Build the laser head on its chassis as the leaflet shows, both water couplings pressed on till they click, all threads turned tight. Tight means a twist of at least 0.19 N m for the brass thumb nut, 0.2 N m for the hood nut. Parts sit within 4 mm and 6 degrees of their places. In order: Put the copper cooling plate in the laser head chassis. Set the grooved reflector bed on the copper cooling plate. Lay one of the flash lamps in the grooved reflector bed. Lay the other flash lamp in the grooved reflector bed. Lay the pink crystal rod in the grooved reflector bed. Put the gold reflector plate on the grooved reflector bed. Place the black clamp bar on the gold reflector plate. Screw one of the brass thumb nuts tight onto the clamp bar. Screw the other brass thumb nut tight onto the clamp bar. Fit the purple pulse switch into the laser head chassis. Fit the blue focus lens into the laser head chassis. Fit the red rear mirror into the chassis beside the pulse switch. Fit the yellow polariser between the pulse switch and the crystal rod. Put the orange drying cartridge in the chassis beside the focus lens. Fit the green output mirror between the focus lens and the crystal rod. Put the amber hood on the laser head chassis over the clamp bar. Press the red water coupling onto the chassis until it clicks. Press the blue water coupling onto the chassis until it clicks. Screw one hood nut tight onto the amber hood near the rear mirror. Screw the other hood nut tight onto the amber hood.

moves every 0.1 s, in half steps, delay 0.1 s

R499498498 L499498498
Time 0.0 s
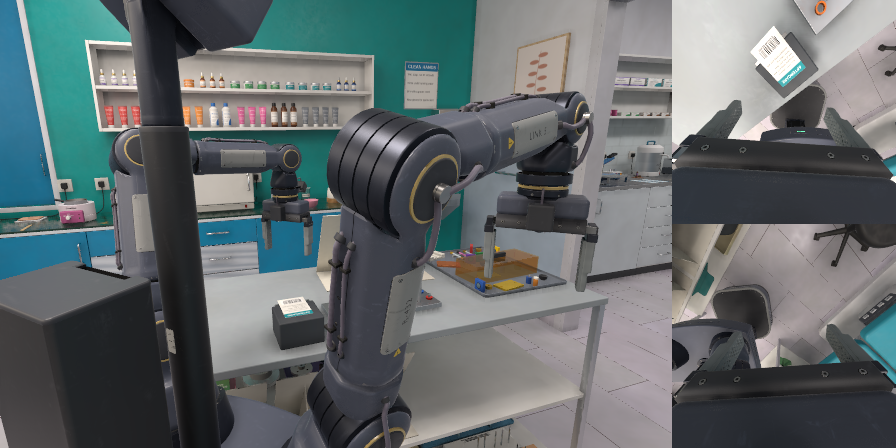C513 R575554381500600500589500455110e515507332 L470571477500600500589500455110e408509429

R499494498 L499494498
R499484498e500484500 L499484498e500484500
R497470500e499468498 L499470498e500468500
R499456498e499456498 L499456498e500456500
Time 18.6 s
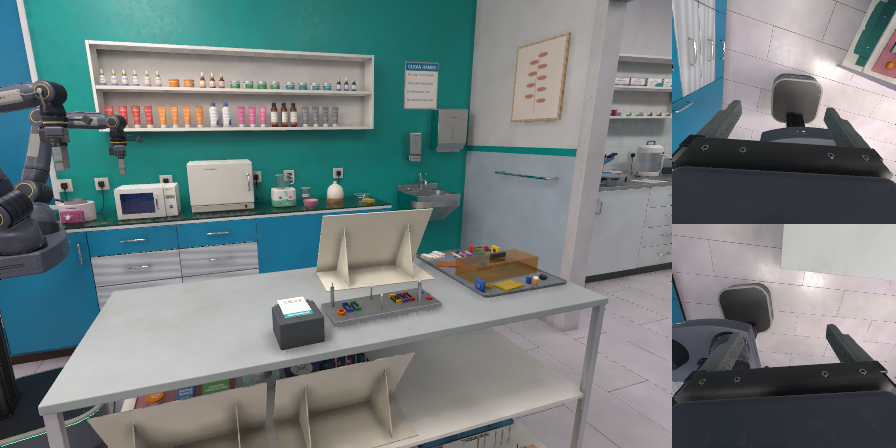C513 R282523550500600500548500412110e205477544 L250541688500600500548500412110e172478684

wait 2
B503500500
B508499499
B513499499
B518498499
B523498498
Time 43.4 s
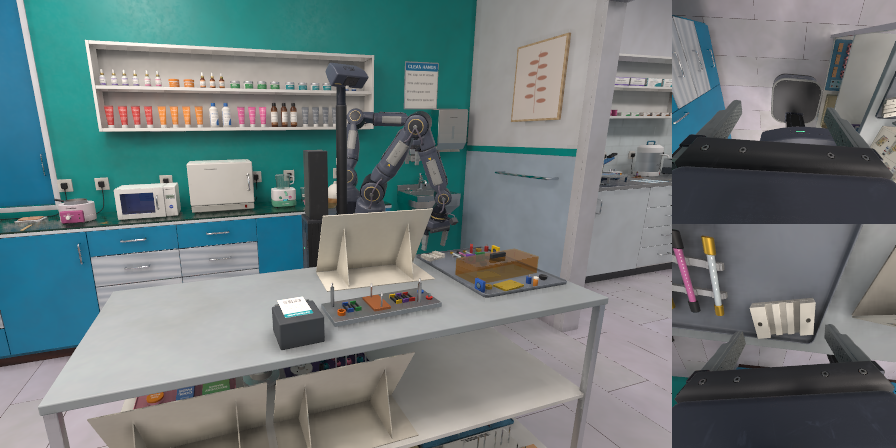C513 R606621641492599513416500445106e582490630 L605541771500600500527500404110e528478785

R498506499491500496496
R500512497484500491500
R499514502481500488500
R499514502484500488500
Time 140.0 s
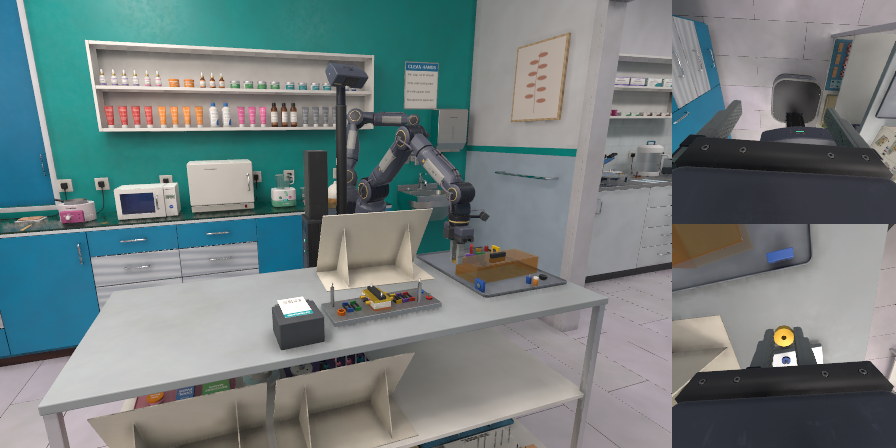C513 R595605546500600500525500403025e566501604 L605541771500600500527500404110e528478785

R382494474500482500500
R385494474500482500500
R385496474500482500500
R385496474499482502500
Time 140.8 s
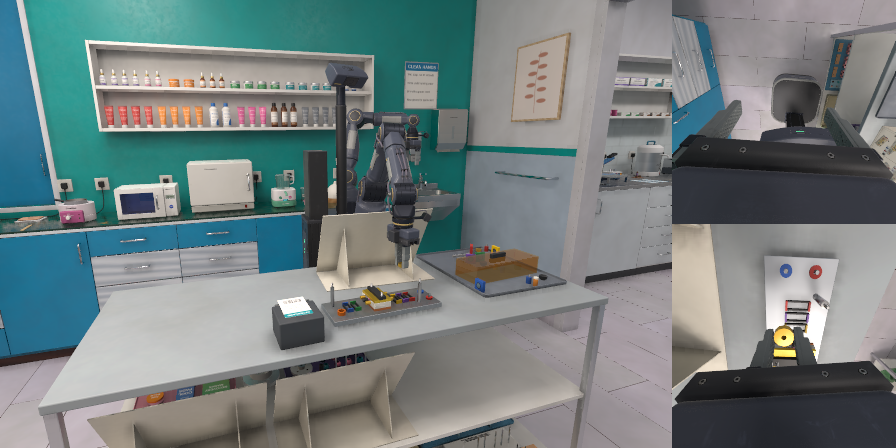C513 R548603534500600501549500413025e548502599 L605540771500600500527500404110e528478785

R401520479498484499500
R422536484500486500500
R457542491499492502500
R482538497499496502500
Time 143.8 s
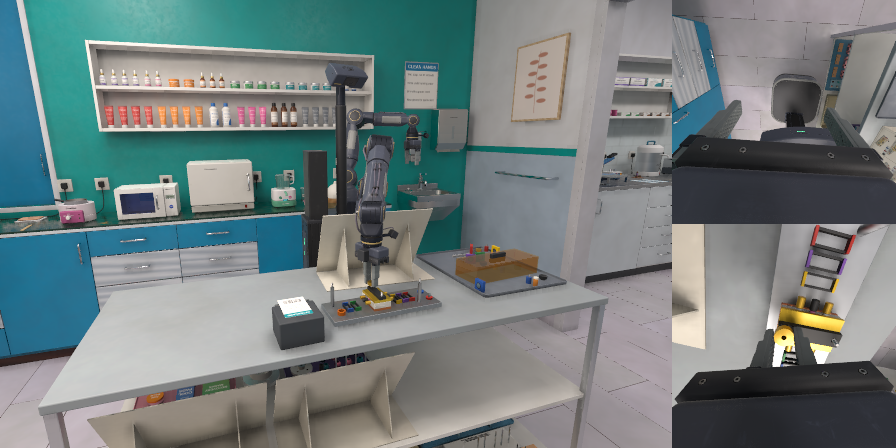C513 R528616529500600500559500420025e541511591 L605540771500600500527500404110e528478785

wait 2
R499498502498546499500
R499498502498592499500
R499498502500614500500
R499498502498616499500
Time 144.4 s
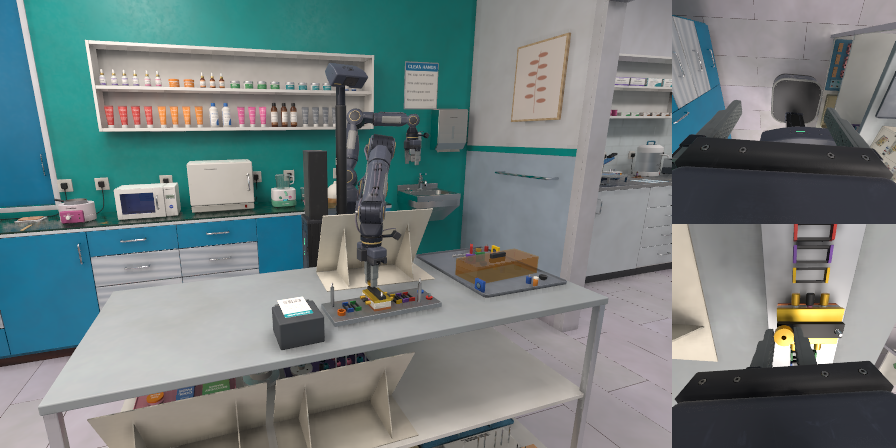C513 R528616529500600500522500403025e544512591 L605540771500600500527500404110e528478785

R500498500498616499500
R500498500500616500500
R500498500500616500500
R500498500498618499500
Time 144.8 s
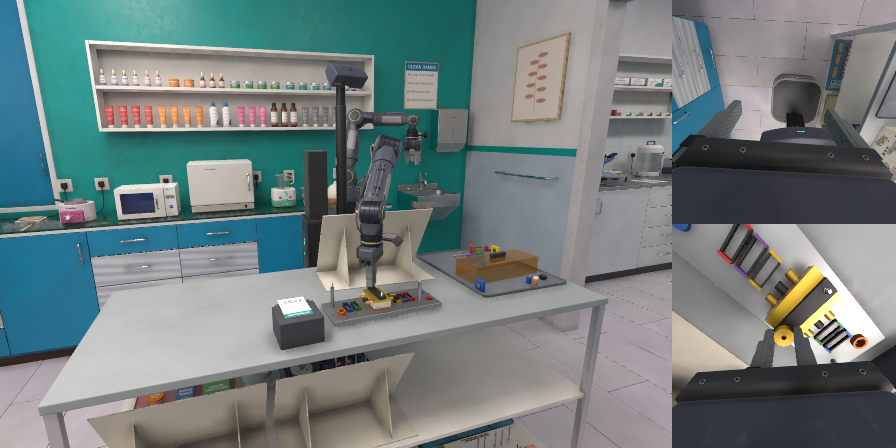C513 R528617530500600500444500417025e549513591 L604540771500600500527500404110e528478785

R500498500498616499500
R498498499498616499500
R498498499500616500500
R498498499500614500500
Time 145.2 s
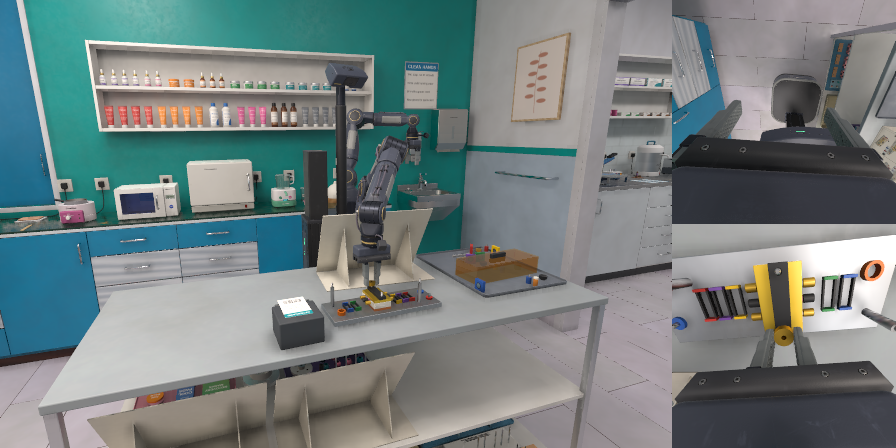C513 R529617530500600500401500485025e554515590 L605540771500600500527500404110e528478785

R498498499500618500500
R497498500497616500500
R497498500497616500500
R497498500500616500500
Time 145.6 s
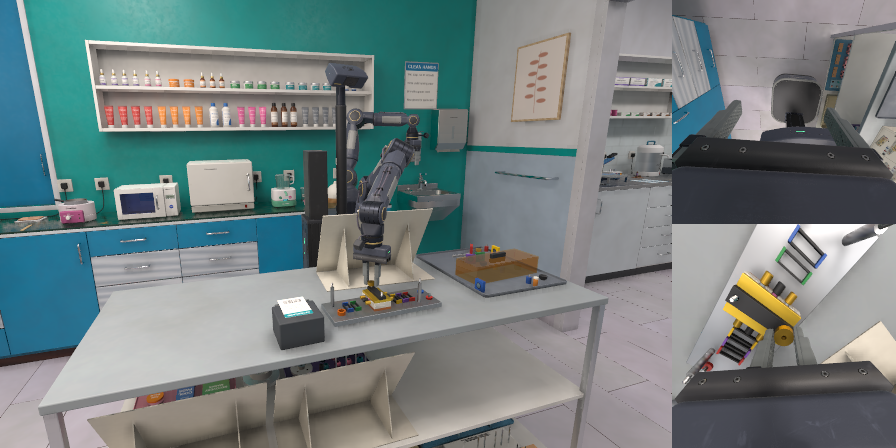C513 R529617530499600500422500563025e559517590 L605540771500600500527500404110e528478785

R497498500500616500500
R497498500500614500500
R496498502500616500500
R496498502500614500500
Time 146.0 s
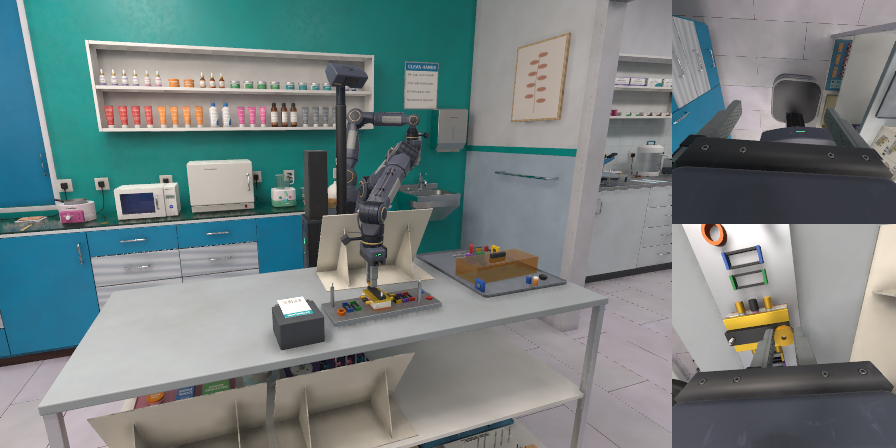C513 R529617529500600501494499600025e563521589 L605540771500600500527500404110e528478785

R496500502500614500500
R496500502500608500510
R496500502502572501509
R496500502502524501500
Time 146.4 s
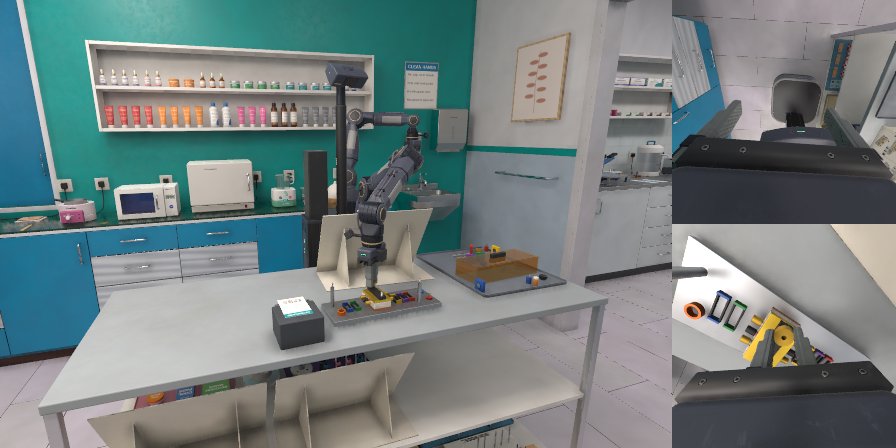C513 R529617529500600500565499576025e566524589 L605540771500600500527500404110e528478785

R496500502500460500500
R499498502500412500500
R499498502500388500500
R499498502500386500500e488488503
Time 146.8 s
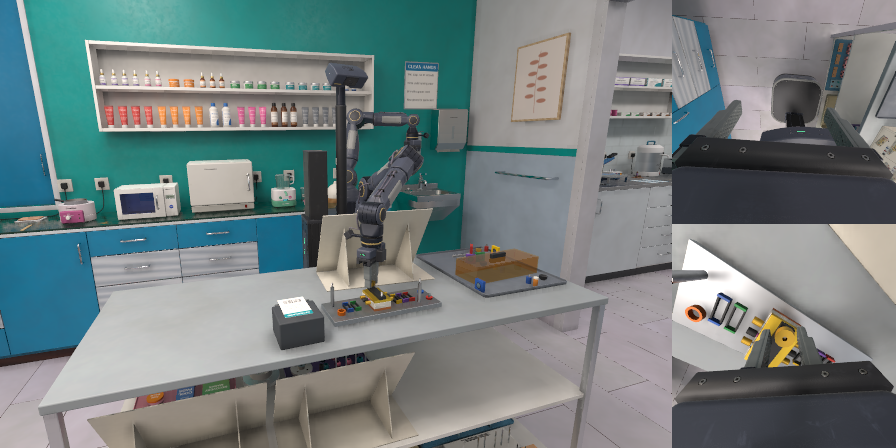C513 R528617529500600501535499594034e563522589 L605540771500600500527500404110e528478785

R499498502500384500500
R499498502500382500500
R499498502500382500500
R499498502500384500500
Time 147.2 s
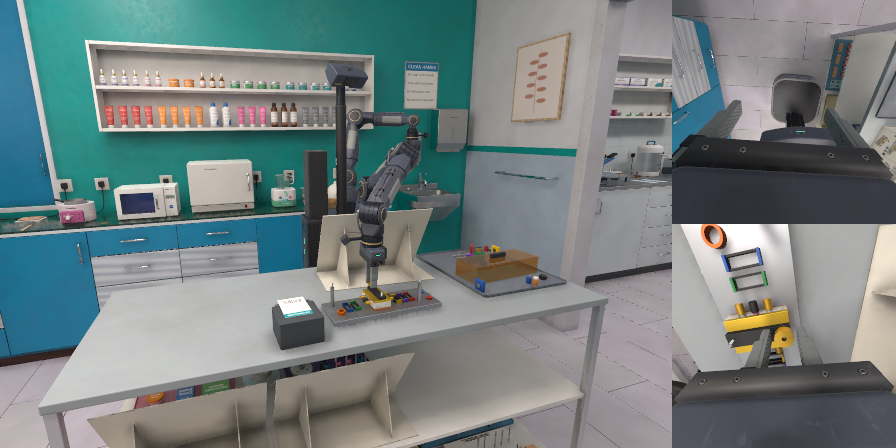C513 R528617529499600500456499590034e560519589 L605540771500600500527500404110e528478785

R499498502500384500500
R499498502500384500500
R499498502500384500500
R499498502500386500500
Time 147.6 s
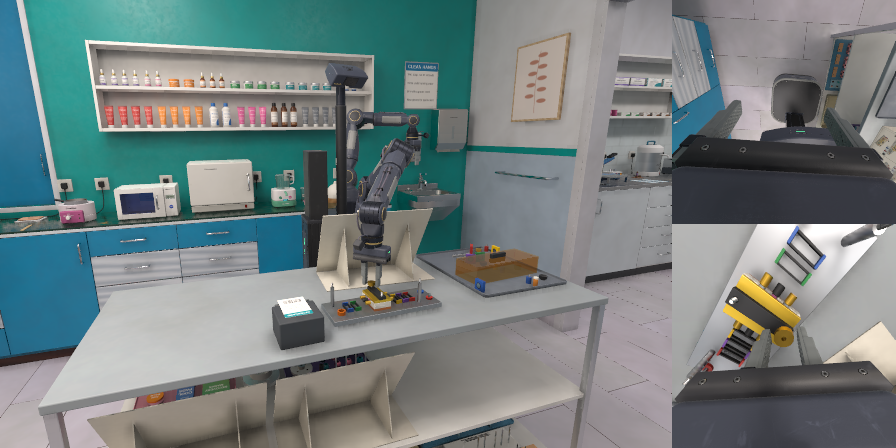C513 R528617529499600499404499527034e555516590 L605540771500600500527500404110e528478785

R499500502500386500500
R499498502500386500500
R499498502500384500500
R499498502500384500500
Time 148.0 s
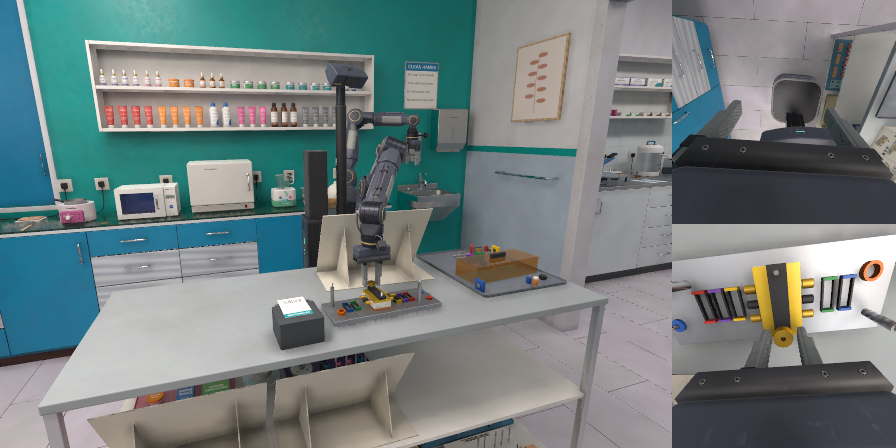C513 R528617529500600499414500449034e550514591 L605540771500600500527500404110e528478785

R499498502500382500500
R499498502500382500500
R499498502500384500500
R499498502500384500500
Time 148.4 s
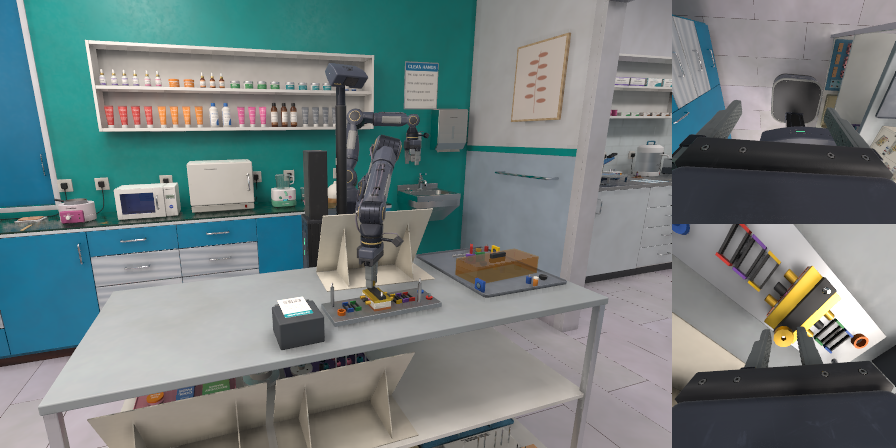C513 R529617529500600500470500405034e546512591 L605540771500600500527500404110e528478785

R499498502500384500500
R499498502500392500484
R499498502498428499500
R499498502498472499500
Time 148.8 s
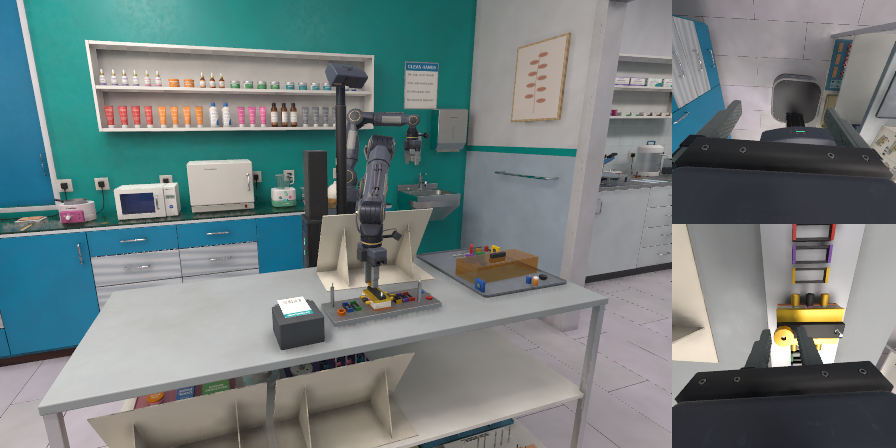C513 R529617529500600500555500416034e540512591 L604540771500600500527500404110e528478785

hold
hold
hold
hold
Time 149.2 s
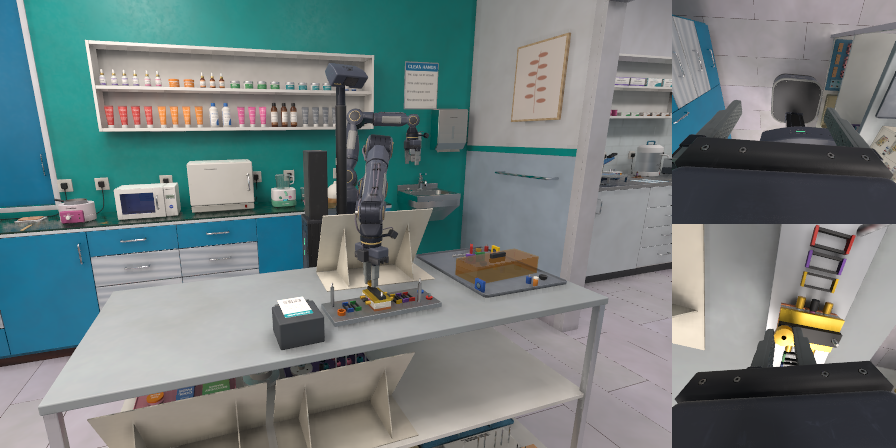C513 R528617529501600500559499419023e540511591 L604540771500600500527500404110e528478785

hold
R499498502500546500490
R499498502500592500500
R499498502500612500500
R499500502500614500500
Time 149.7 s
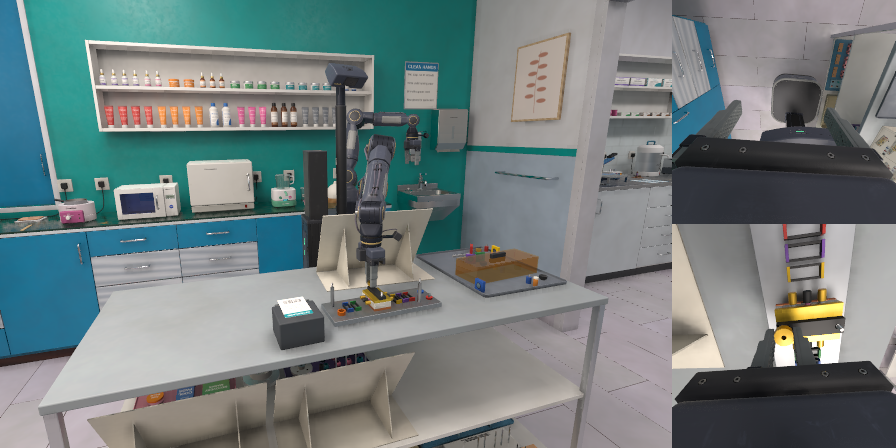C513 R528617529501600500512499401023e543512591 L604540771500600500527500404110e528478785

R499500502500616500500
R500500500500616500500
R500500500500614500500
R500500500500616500500
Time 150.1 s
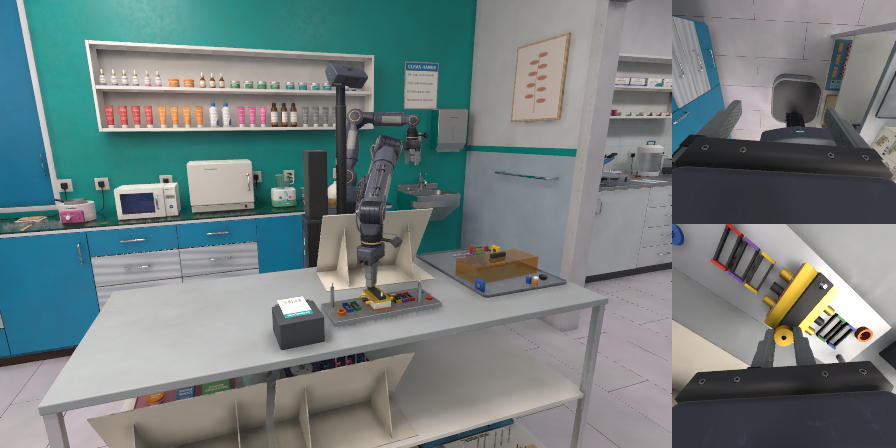C513 R528617530500600499435500424023e549513591 L605540771500600500527500404110e528478785

R500500500500616500500
R498500499498616499500
R498500499498614499500
R498500499500616500500
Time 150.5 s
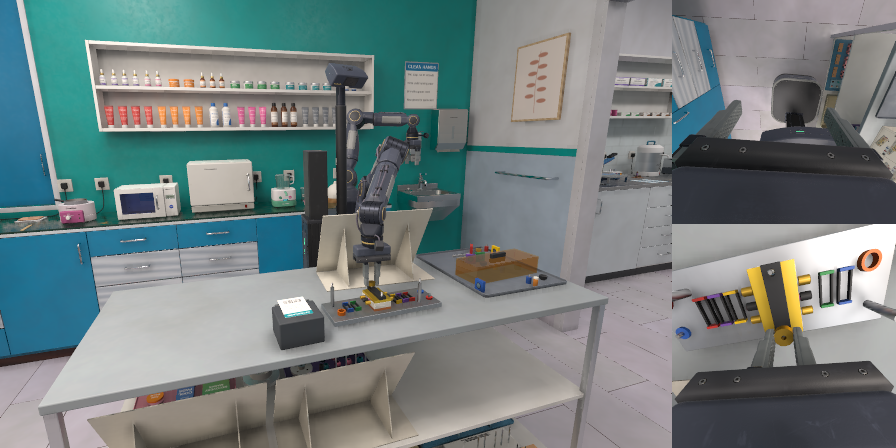C513 R529617530500600500401500485023e552514590 L605540771500600500527500404110e528478785

R498500499500616500500
R497500500500616500500
R497500500500618500500
R497500500500616500500
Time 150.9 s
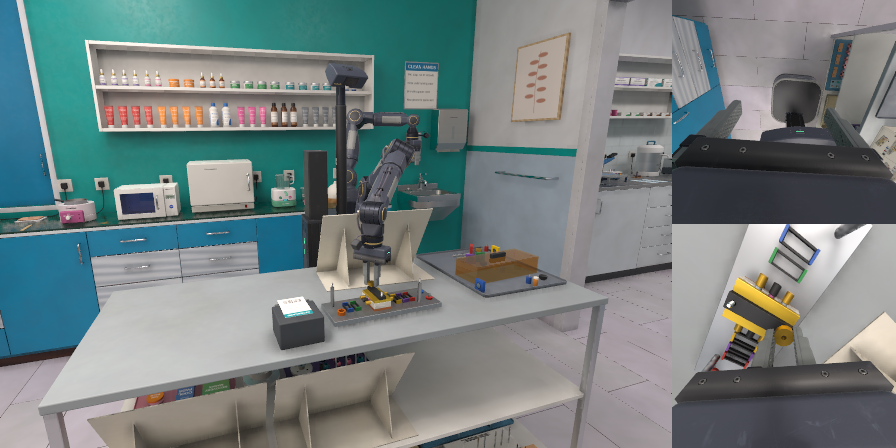C513 R529617530499600500430499571023e558518590 L605540771500600500527500404110e528478785

R497500500499614502500
R497500500499616502500
R496500502500614500500
R496500502500616500500e524522495
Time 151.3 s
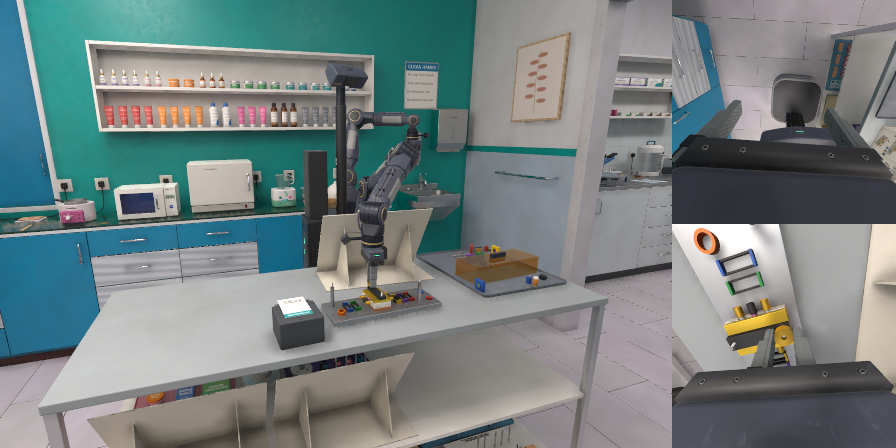C513 R529617529500600501504499600023e563521589 L605540771500600500527500404110e528478785

R496500502500616500500
R496500502500610500510
R496500502499570502500
R496500502500522500500
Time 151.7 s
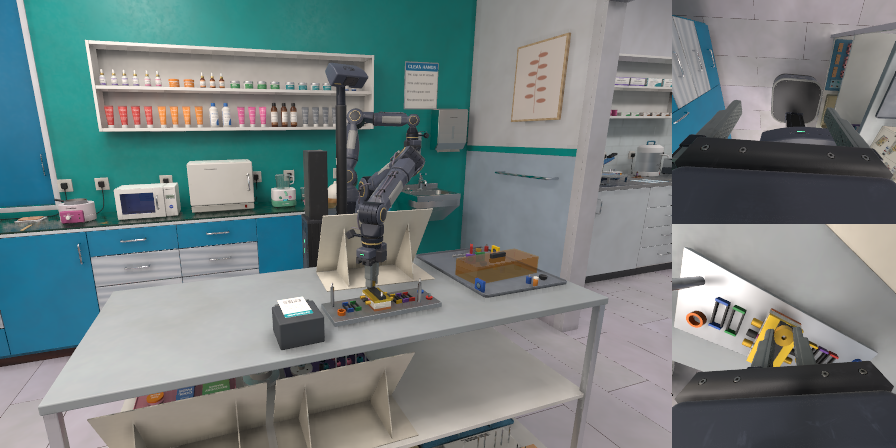C513 R529617529500600501568500573030e566524589 L605540771500600500527500404110e528478785

R499500502500460500500
R499498502500412500500
R499498502500388500500
R499498502500382500500
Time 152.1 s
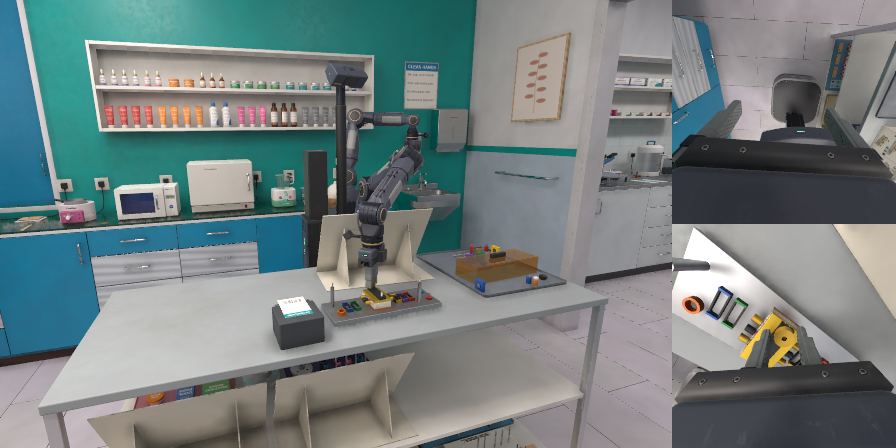C513 R528617529500600501525500597033e564522589 L605540771500600500527500404110e528478785

R499498502500386500500
R499498502500386500500
R496498502500386500500
R499498502500384500500
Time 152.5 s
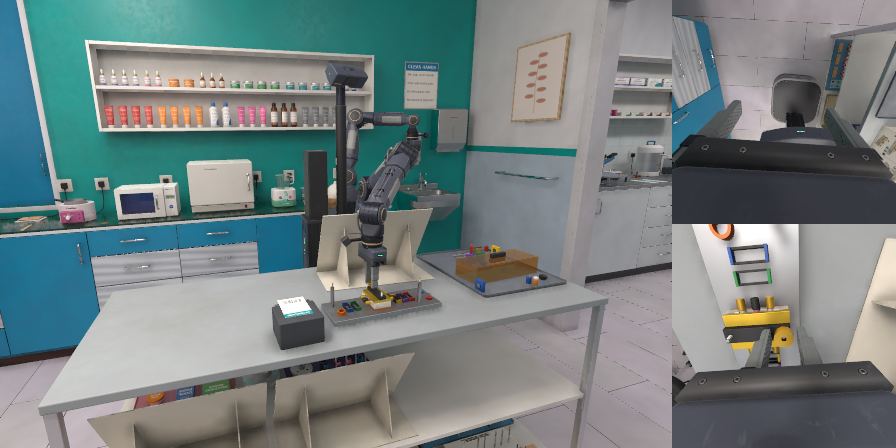C513 R528617529499600500446500584033e560519589 L605540771500600500527500404110e528478785

R499498502500384500500
R499498502500386500500
R499498502500382500500
R499498502500384500500
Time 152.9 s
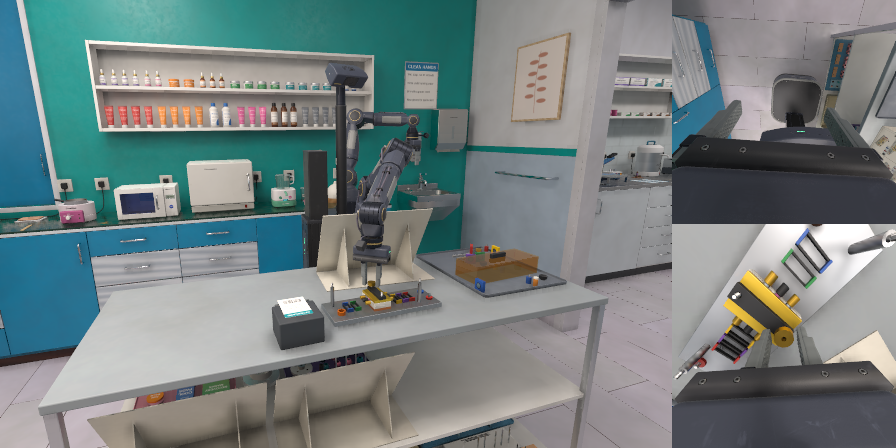C513 R529617529500600499402500517033e555516590 L605540771500600500527500404110e528478785

R499498502500384500500
R499498502500384500500
R499498502500384500500
R499498502500386500500
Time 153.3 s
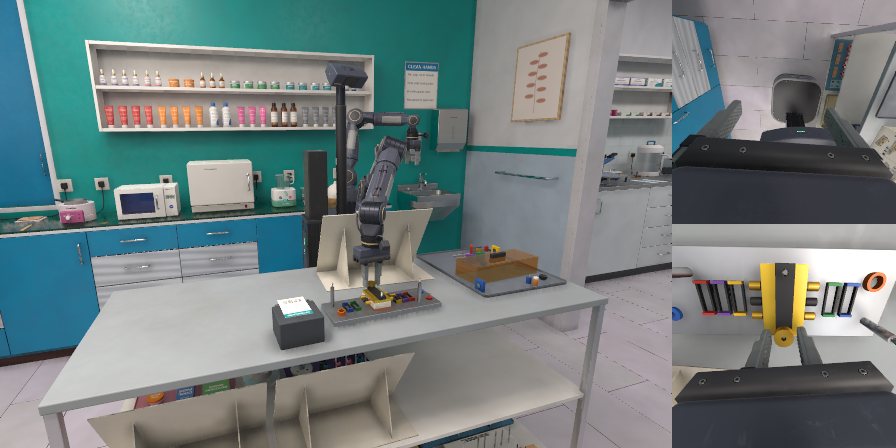C513 R529617529500600499415500448033e551514590 L605540771500600500527500404110e528478785

R499498502500384500500
R499498502500384500500
R499498502500384500500
R499498502500386500500
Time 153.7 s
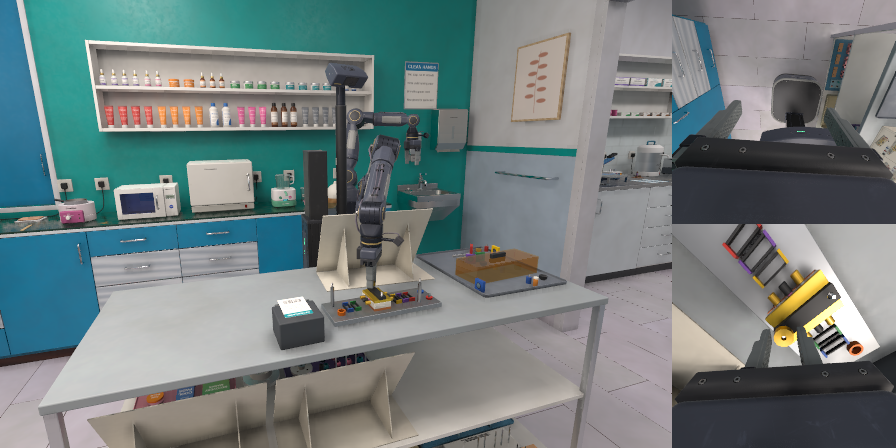C513 R529617529500600500490500400033e544512591 L604540771500600500527500404110e528478785

R499498502500384500500
R499498502498394499484
R499498502498430499500
R499498502500472500500
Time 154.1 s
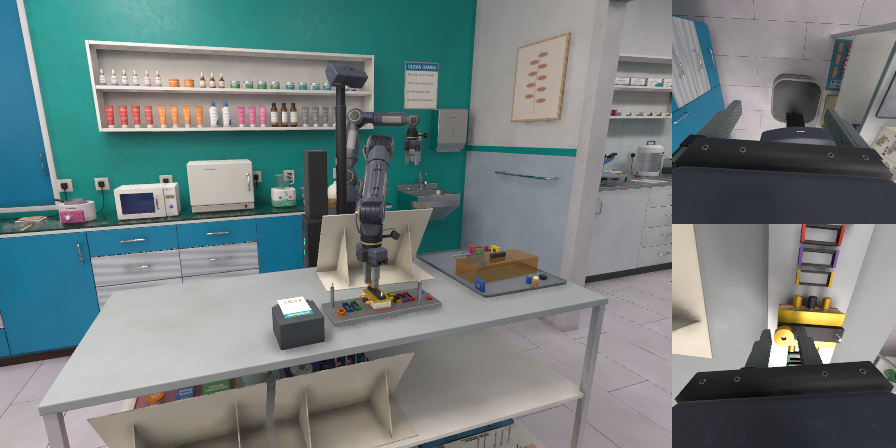C513 R528617529501600500557499418033e540511591 L604540771500600500527500404110e528478785

hold
hold
hold
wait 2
R499500502500546500490
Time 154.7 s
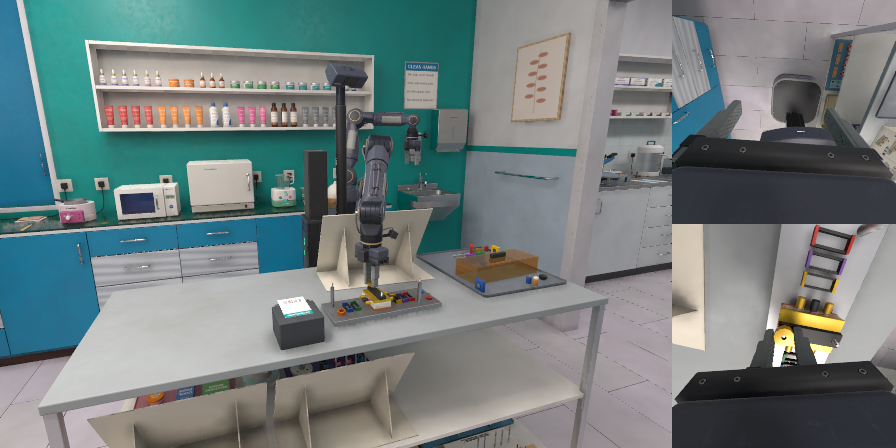C513 R528617529501600500559500419025e540511591 L604540771500600500527500404110e528478785

R499500502500592500500
R499500502500614500500
R499500502500614500500
R499500502500618500500e534508498
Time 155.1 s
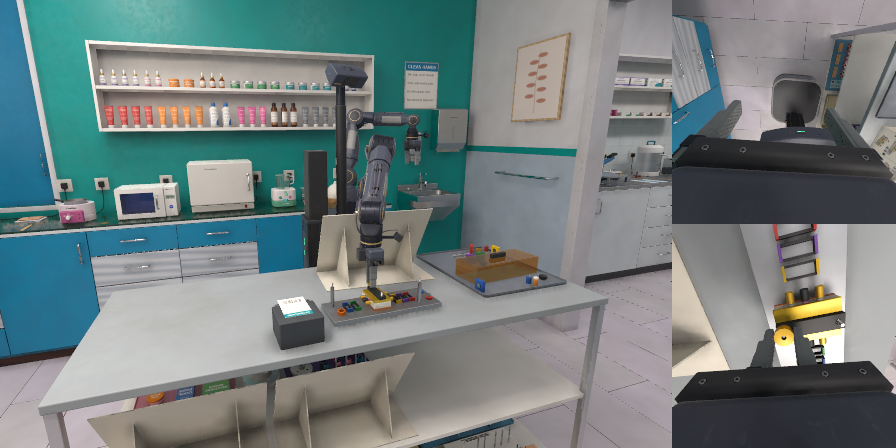C513 R528617529501600500502500400024e544512591 L604540771500600500527500404110e528478785

R500500500500616500500
R500500500500616500500
R500500500500614500500
R498500499500614500500
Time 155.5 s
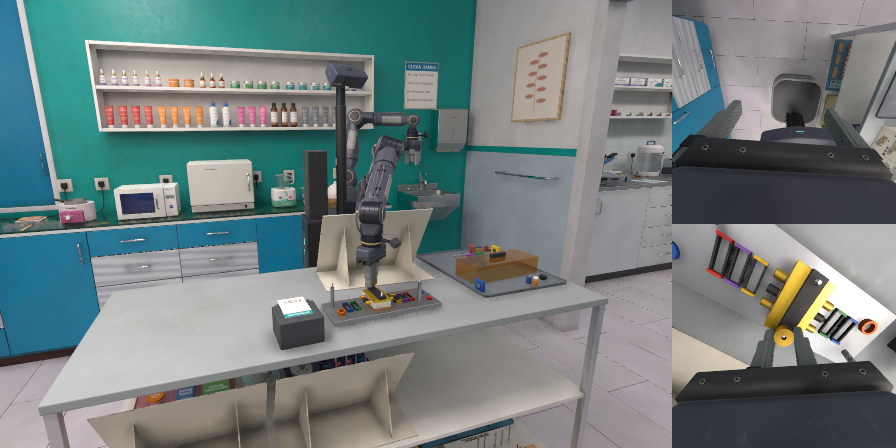C513 R528617530500600500428500431024e550514590 L605540771500600500527500404110e528478785

R498500499500618500500
R498500499500618500500
R498500499499616502500
R497500500499614502500
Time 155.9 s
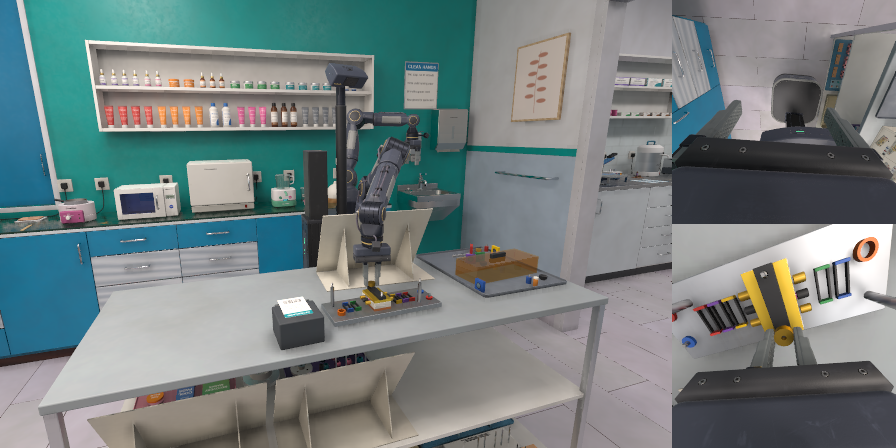C513 R529617530500600500400500506024e555516590 L605540771500600500527500404110e528478785

R497500500499616502500
R497500500499618502500
R497500500500616500500
R497500500500618500500
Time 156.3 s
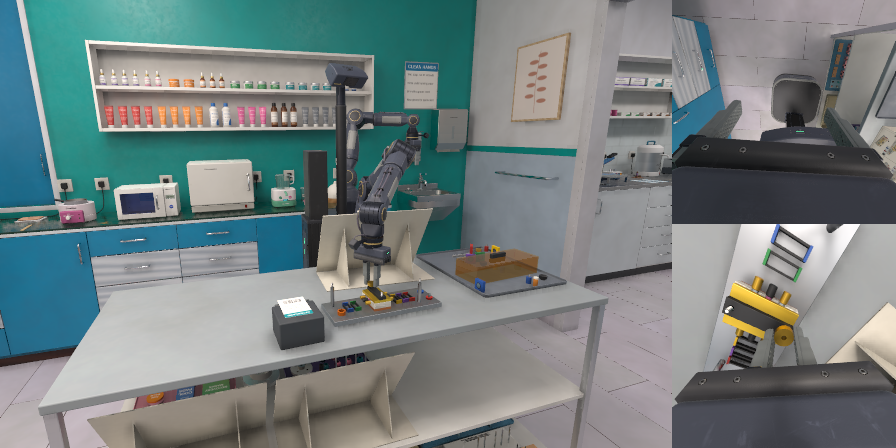C513 R529617530499600500437499578024e560519589 L605540771500600500527500404110e528478785

R497500500500614500500
R497500500499618502500
R496500502499616502500
R496500502500616500500
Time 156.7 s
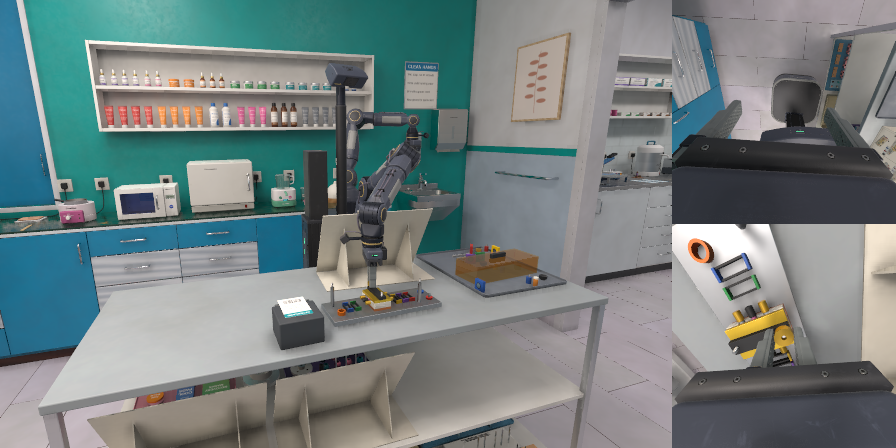C513 R529617529499600501514499599024e564522589 L605540771500600500527500404110e528478785

R496500502500608500510
R496500502500570500509
R496500502500520500500
R496500502500460500500
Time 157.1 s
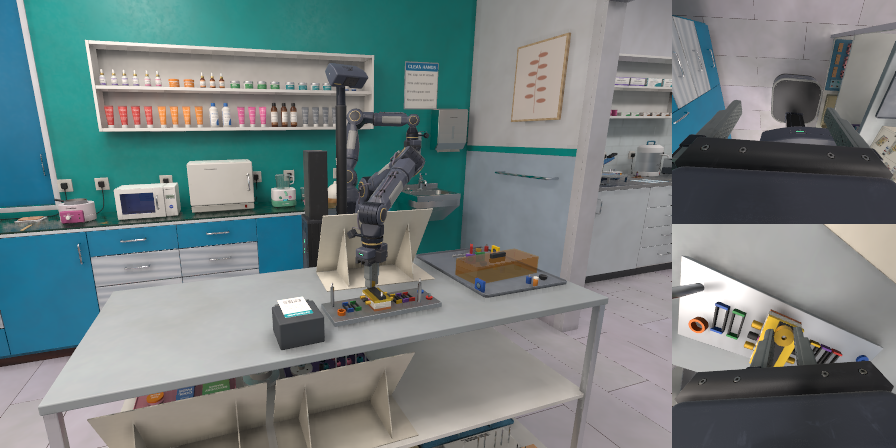C513 R529617529500600501569500573026e566524589 L605540771500600500527500404110e528478785

R499500502500412500500
R499498502500390500500e489488502
R499498502500384500500
R499498502500386500500
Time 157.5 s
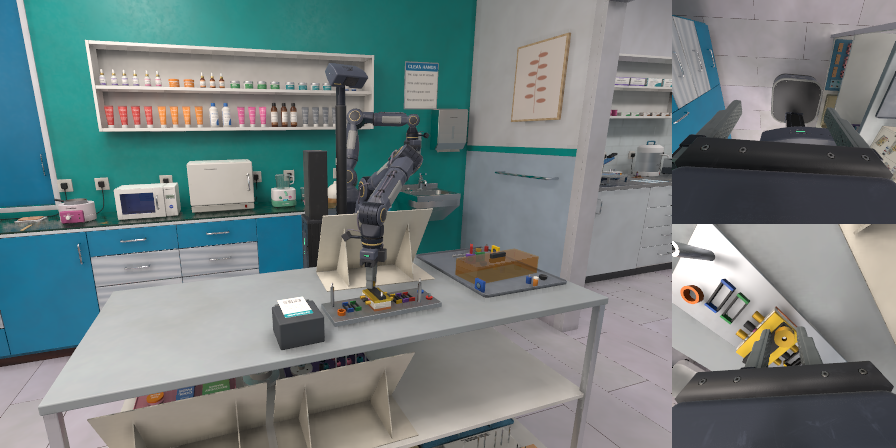C513 R528617530499600501515499599033e563522589 L605540771500600500527500404110e528478785

R499498502500384500500
R499498502500382500500
R499498502500384500500
R497498500500386500500
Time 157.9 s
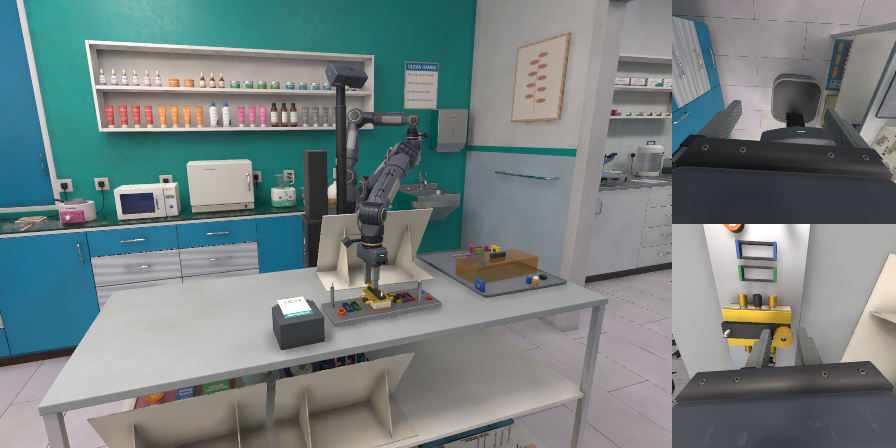C513 R528617529499600500437499578033e559518589 L605540771500600500527500404110e528478785

R499498502500384500500
R500498500500384500500
R499498502500386500500
R499498502500386500500
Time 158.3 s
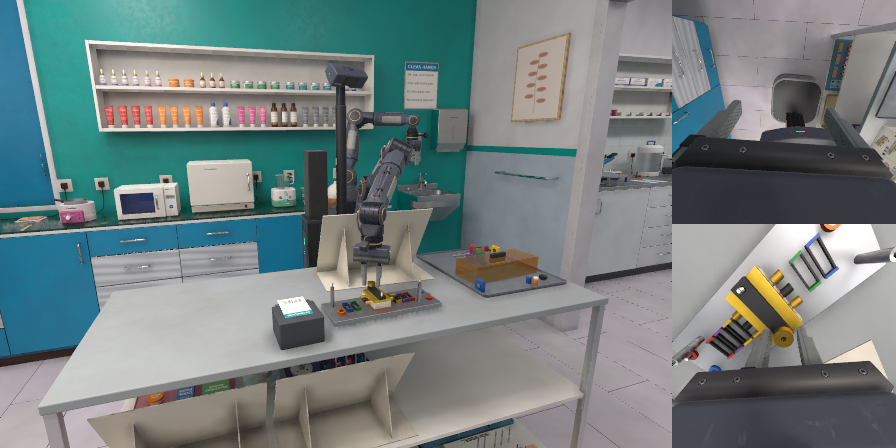C513 R529617529499600499400499507033e554515590 L605540771500600500527500404110e528478785

R499498502500384500500
R499498502500386500500
R499498502500386500500
R499498502500384500500
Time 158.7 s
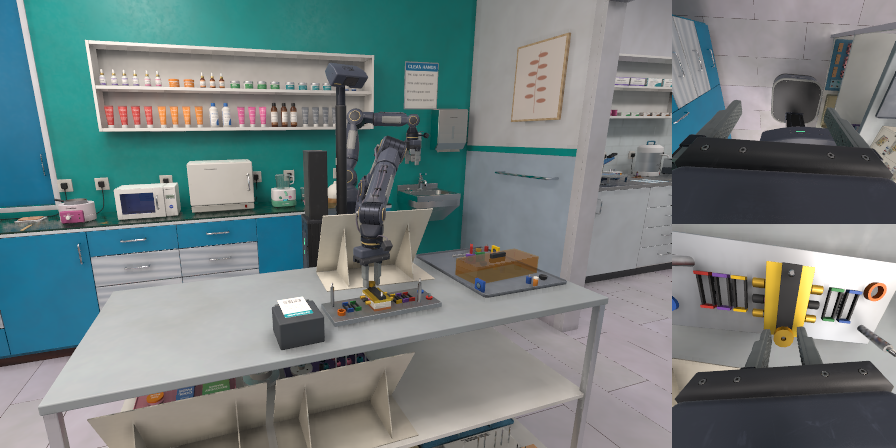C513 R529617529500600499427500431033e549513590 L605540771500600500527500404110e528478785

R499498502500384500500
R499498502500384500500
R499498502500384500500
R499500502500384500500
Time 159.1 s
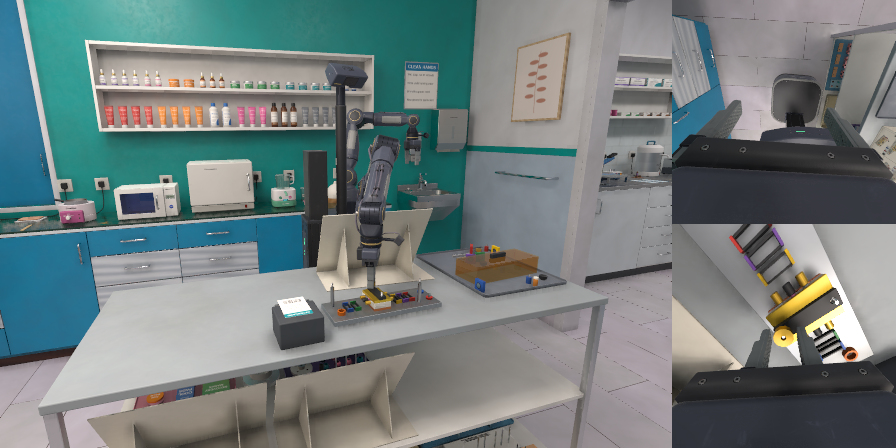C513 R529617529501600500502500400033e543512591 L605540771500600500527500404110e528478785

R499498502500394500484
R499498502500432500500
R499498502500472500500
hold
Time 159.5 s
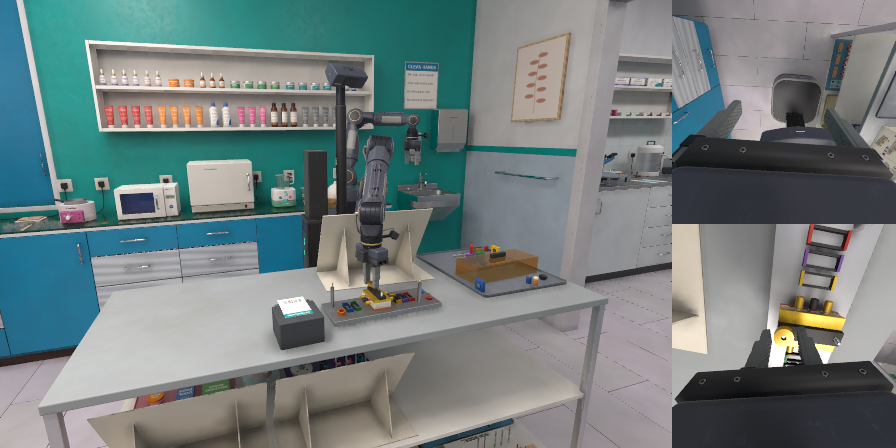C513 R528617529500600500559500419033e540512591 L604540771500600500527500404110e528478785

hold
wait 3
R500498503498500499490
hold
hold
